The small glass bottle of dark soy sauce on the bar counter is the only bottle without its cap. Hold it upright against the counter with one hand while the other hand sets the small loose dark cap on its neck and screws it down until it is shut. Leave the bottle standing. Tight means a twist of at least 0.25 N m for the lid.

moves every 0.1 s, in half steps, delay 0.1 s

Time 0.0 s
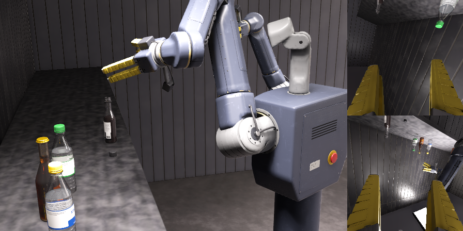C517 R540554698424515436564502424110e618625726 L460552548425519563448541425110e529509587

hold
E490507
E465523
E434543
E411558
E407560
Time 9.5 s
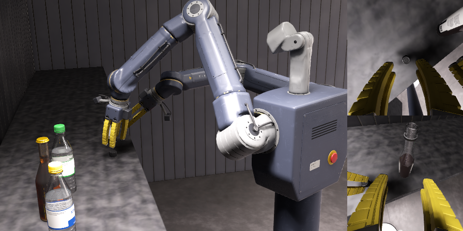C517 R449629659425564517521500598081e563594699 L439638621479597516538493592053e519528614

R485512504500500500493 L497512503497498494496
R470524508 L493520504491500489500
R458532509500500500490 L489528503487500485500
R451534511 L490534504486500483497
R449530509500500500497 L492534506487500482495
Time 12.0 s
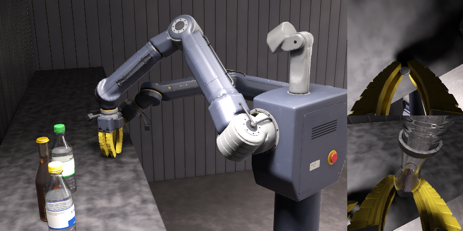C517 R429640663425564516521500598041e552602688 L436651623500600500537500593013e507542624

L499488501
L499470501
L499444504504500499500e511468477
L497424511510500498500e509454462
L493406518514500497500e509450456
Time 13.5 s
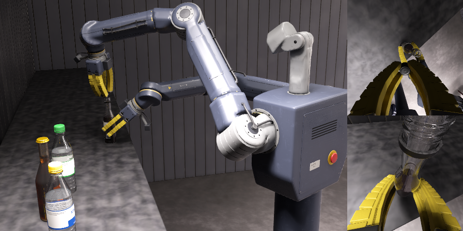C517 R429640663425564516521500598041e552602688 L428597653506596529536471589013e508533616

L491502552510500498500e486526520
L495508537e495524523
L498508523503500500500e499518518
L500506508503500500500e502510510
hold
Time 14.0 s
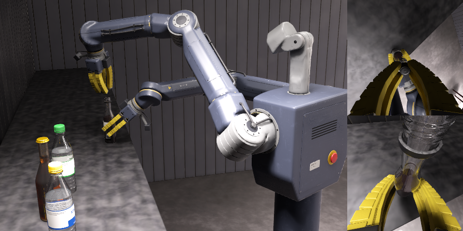C517 R428640663425564516521500598041e552602688 L427598661507594533536467587013e506538620

L500500500
hold
L500502500
L503506500
L504508499
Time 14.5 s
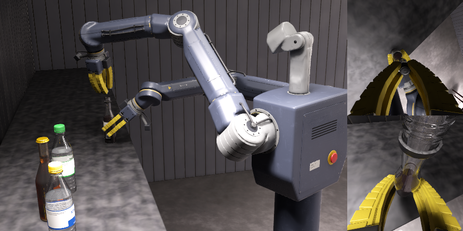C517 R428640663425564516521500598041e552602688 L427599661507594534536466587013e506539620

L504510499
L506510500
L504512501
L504512501
L504512499
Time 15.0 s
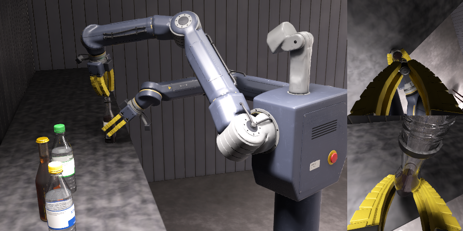C517 R428640663425564516521500598041e552602688 L428602661507594534536466587013e508539622

L503510500
L500510500
L500510503
L502508507497500500500
L503504508496500501500
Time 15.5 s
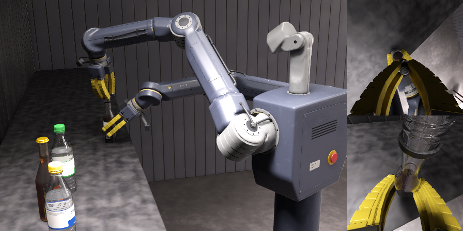C517 R428640663425564516521500598041e552602688 L429604662507594533536467587013e508541623

L503502508486500503500
L502500507476500505500
L500502506469500506500
L500504503468500508500
L500508500472500506500e500524517
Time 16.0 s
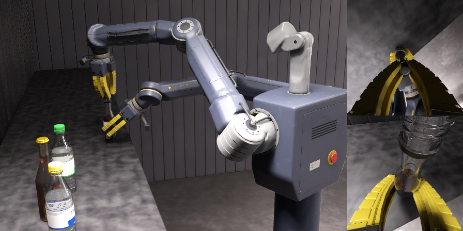C517 R429640663425564516521500598041e552602688 L429605663503599512537488592013e509547628

L500510500477500506500
L499512499485500504500
L499512499
L500512500497500500500
L501512499
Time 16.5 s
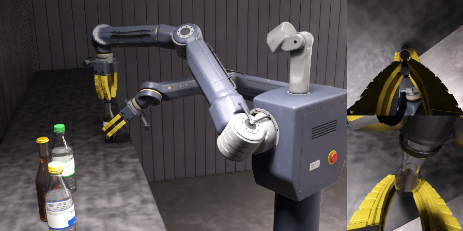C517 R428640663425564516521500598041e552602688 L429607663499600500537500593013e509550631

hold
L500500500500500500500
hold
hold
hold
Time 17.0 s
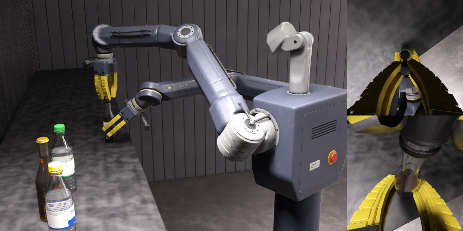C517 R428640663425564516521500598041e552602688 L429607663499600500537500593013e510550631

hold
hold
L500502500499526499500
L500502500499558499500
L500502500499584499500e488472475
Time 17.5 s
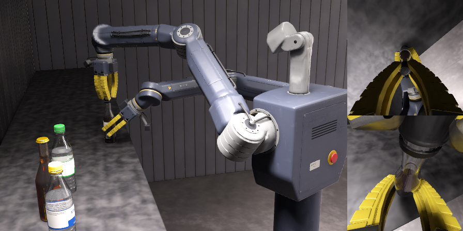C517 R428640663425564516521500598041e552602688 L429607663500600500555500584013e509549630

L500502500500602500500e485466469
L500502500500610500500e484466465
L499502499500612500500e481468465
L499502499500612500500e480472466
L500502500499612501500e488482478
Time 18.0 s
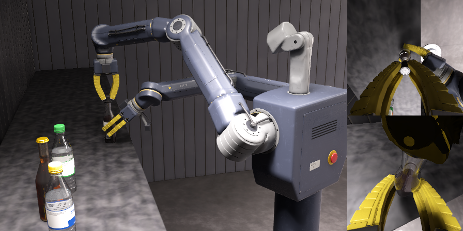C517 R429640663425564516521500598041e552602688 L429607663500600500600500501013e504541621

L500502500499612501500e497492492
L500502500499612501500e501498499
L500502500500612500500e501500501
L500502500500612500500e503500503
L500502500499612501500e503500503
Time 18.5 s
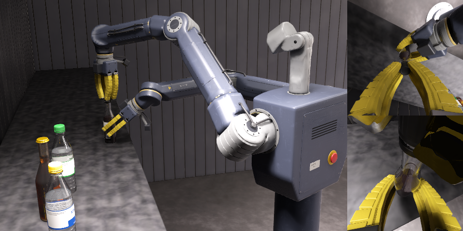C517 R428640663425564516521500598041e552602688 L429608663499600500553500415013e504540620

L500502500499612501500e503500500
L500502500500612500500e501500501
L499502501500612500500e501500501
L499502501500612500500
L500502500500612500500
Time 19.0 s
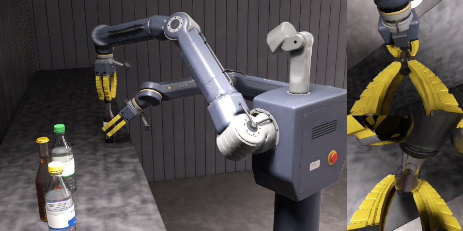C517 R428640663425564516521500598041e552602688 L429608663499600500455500411013e504539619

L500502500500612500500
L500502500500612500500
L500502500500612500500
L500502500500608500500
L500502500500594500500
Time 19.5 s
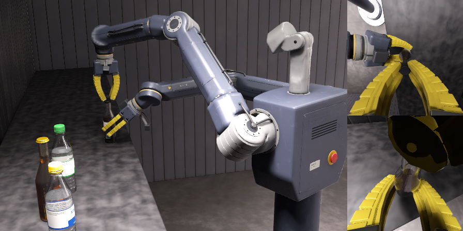C517 R428640663425564516521500598041e552602688 L429608663499600501402499482013e503539619

L500502500500576500500
L500502500500558500500
L500502500500544500500
L500502500500530500500
L500502500500522500500
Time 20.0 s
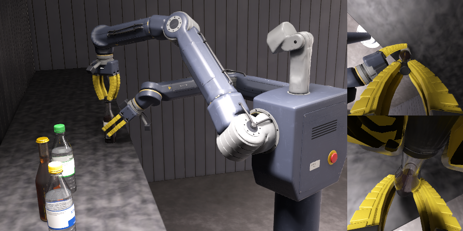C517 R429640663425564517522500598041e552601688 L429608663499600501408499540013e503539619

hold
L500502500500508500500
hold
hold
L500502500500510500500e502506507
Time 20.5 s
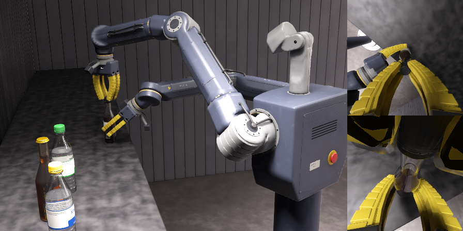C517 R429640663426565518523500597041e551601688 L429608663499600501410499543013e504539619

L500502500500516500500e503508508
hold
hold
hold
R500500497501492501530 L499502501500508500532
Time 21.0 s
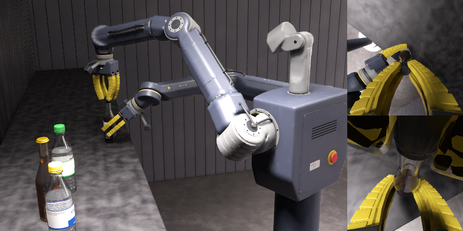C517 R428640663426565518524500597041e551601687 L429608663500600501412499547012e504540620

hold
hold
hold
hold
hold
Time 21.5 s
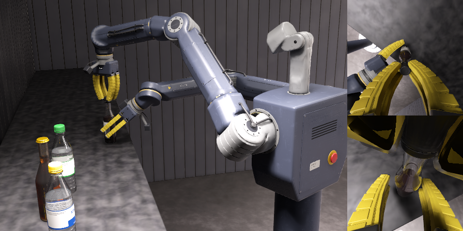C517 R428640663425564516521500598073e552602688 L429608663500600501413499550033e504540620

hold
hold
R504498501500500500515 L500494500500500500525
R511496500 L500486500e504502504
R524492495 L503470497503498503500e518498507
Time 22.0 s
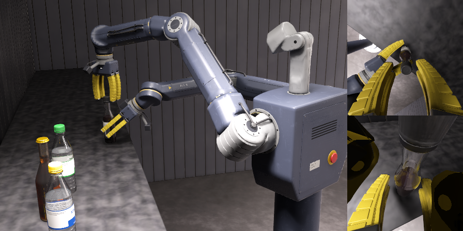C517 R429640663425564516521500598073e552602688 L429608663500600501413499550060e504540620

R541486489 L507454496507498507500e537492511
R554478488 L510442490511500511500e552476501
R558472489 L514442486516500515500e558452478
R552470489 L515448484517500517500e555438458
R541474489 L517460483516500515500e546442453
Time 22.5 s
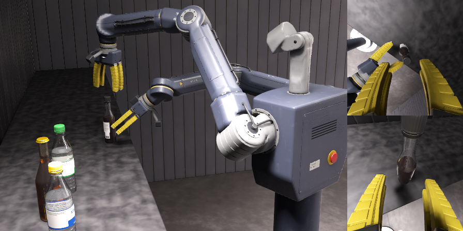C517 R442634660425564516521500598089e560595696 L432594660489599512414484549070e517531617

R528480494 L513474487511500511500e533456460
R517488497 L508484491507500507500e519470471
R510492498 L506490494e508484483
Le503494491
hold
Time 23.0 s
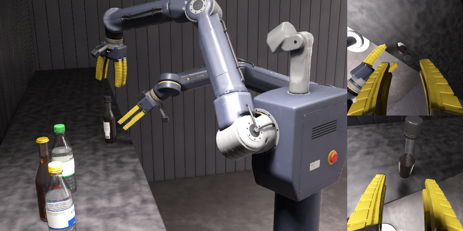C517 R447631659425564516521500598089e563592698 L434589658483597518415476547070e522524610

hold
hold
hold
hold
hold
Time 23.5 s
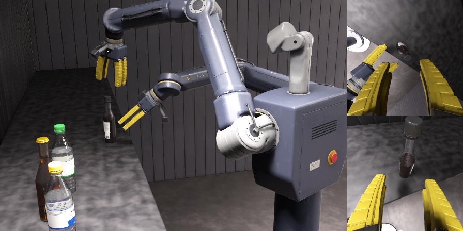C517 R447631659425564516521500598089e563592698 L434589658483597518415476548070e522524610

hold
hold
hold
hold
hold
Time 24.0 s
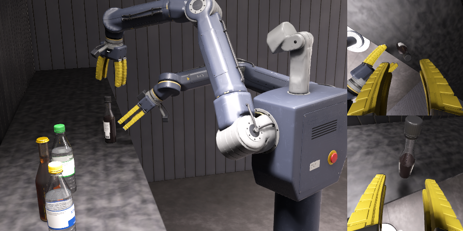C517 R447631659425564516521500598089e563592698 L434589658483597518415476548070e522524610

hold
hold
hold
hold
hold
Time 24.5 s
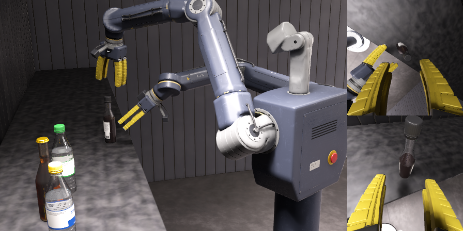C517 R447631659425564516521500598089e563592698 L434589658483597518415476548070e522524610

hold
hold
hold
hold
hold
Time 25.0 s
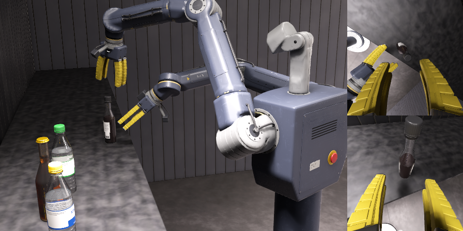C517 R447631659425564516521500598089e563592698 L434589658483597518415476548070e522524610

done
